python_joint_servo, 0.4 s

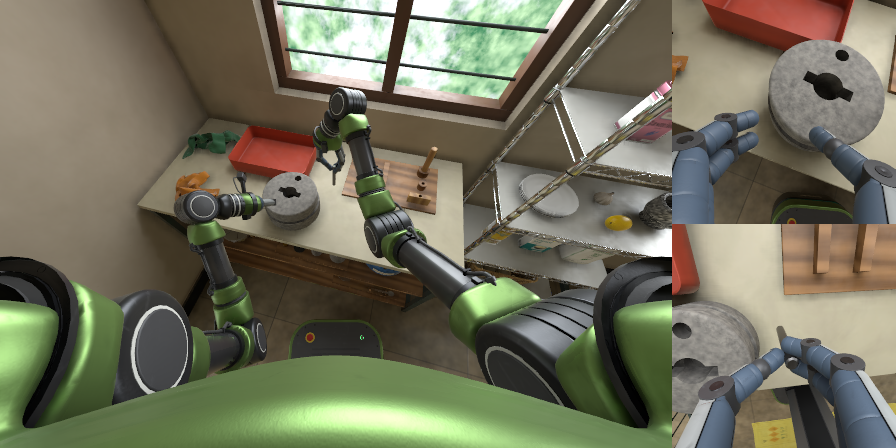R joints -19 43 79 29 -101 131, 653 13 212, -3 -12 -99, -20 -97 12, 0, tips 0 -8 146, 12 6 147, -12 11 147. L joints 18 -1 132 50 -101 83, 519 251 191, 61 2 -79, 3 -100 0, 47, tips 0 33 145, 12 -32 146, -12 -32 147. Torso joints 567. Base. Camera 100 1 795, 49 0 -87, 0 -100 0
right.servo_j([-0.327, 0.743, 1.372, 0.503, -1.771, 2.293])
right.gripper.move(0.000)
right.move_thumb(0.000, -0.008, 0.146)
right.move_index(0.012, 0.006, 0.147)
right.move_middle(-0.012, 0.011, 0.147)
left.servo_j([0.313, -0.023, 2.308, 0.868, -1.763, 1.449])
left.gripper.move(0.047)
left.move_thumb(0.000, 0.033, 0.145)
left.move_index(0.012, -0.032, 0.146)
left.move_middle(-0.012, -0.032, 0.147)
torso.move(0.567)
base.move(0.000, 0.000, 0.000)

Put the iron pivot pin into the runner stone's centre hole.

right.servo_j([-0.522, 0.845, 1.208, 0.442, -1.662, 2.380])
right.move_thumb(0.000, -0.004, 0.144)
right.move_index(0.012, 0.005, 0.146)
right.move_middle(-0.012, 0.006, 0.145)
left.servo_j([0.313, -0.024, 2.308, 0.868, -1.763, 1.449])
left.move_index(0.012, -0.031, 0.146)
left.move_middle(-0.012, -0.031, 0.146)
